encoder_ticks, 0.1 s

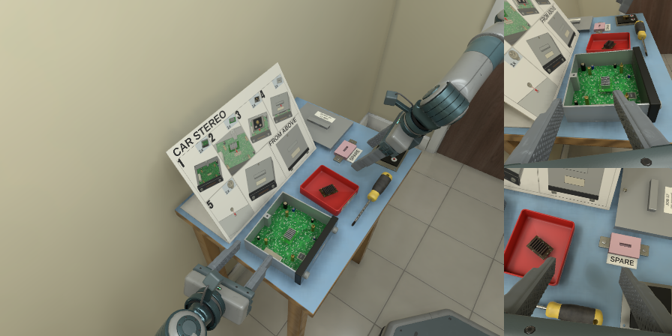R joints 71 54 -90 135 -138 85 86, 543 -239 106, 49 -1 -87, -3 -100 0, 90. L joints 34 37 -28 86 102 -74 114, 641 167 100, 9 -88 -47, -99 -10 0, 70. Torso joints 712. Base. Camera 406 423 815, 40 -50 -77, -82 -56 -7
2860,2658,1026,3589,480,3012,3025,90,2438,2467,1731,3023,3207,1204,3340,70,712,0,0,2048

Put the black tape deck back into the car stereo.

2855,2790,1021,3612,486,2929,2952,93,2438,2467,1730,3023,3206,1204,3340,70,712,0,0,2048
